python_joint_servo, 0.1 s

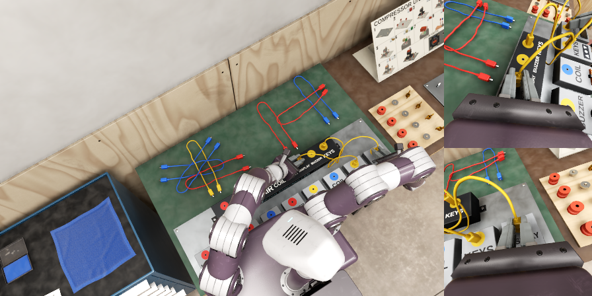R joints 97 45 41 81 -97 -53 -165, 189 -583 60, 78 -14 -61, -17 -98 0, 15. L joints -53 41 54 63 -39 -37 -164, 326 -301 66, 14 -80 -58, -99 -17 0, 15. Torso joints 797. Base. Camera -95 110 1554, 39 -11 -91, -50 -86 -12
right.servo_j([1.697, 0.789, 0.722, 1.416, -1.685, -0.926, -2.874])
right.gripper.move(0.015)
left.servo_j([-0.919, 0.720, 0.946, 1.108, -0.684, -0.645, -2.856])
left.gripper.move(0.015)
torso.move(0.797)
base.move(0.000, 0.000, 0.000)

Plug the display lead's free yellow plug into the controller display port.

right.servo_j([1.697, 0.783, 0.725, 1.418, -1.679, -0.918, -2.880])
right.gripper.move(0.000)
left.servo_j([-0.921, 0.715, 0.949, 1.114, -0.684, -0.645, -2.855])
left.gripper.move(0.000)
